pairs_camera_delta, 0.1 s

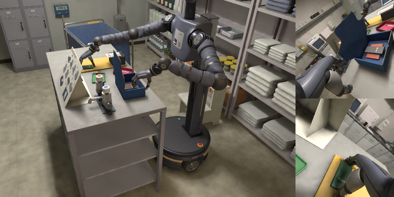R -488 -257 1968, -3 84 54, -95 13 -27, 96, tips 15 -12 123, 22 106 124, 4 106 126, -12 107 122, -28 104 102. L -40 -75 1470, -19 79 58, 94 31 -11, 52, tips 15 -13 124, 21 -80 126, 3 -81 125, -13 -81 122, -27 -83 109. Base. Camera 1748, 2 -84 -55

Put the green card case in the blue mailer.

R: position x=+0 y=+0 z=+0 thumb thumb_x=+0 thumb_y=+3 thumb_z=+1 index index_x=-1 index_y=-7 index_z=+1 middle middle_x=+0 middle_y=-4 middle_z=+0 ring ring_x=+0 ring_y=-4 ring_z=+0 little little_x=+0 little_y=-3 little_z=+2 | L: position x=+0 y=+0 z=+0 grip=-1 thumb thumb_x=+0 thumb_y=+0 thumb_z=+0 index index_x=+0 index_y=+0 index_z=+0 middle middle_x=+0 middle_y=+0 middle_z=+0 ring ring_x=+0 ring_y=+0 ring_z=+0 little little_x=+0 little_y=+0 little_z=+0 | base forward=+0 left=+0 turn_left=+0.0
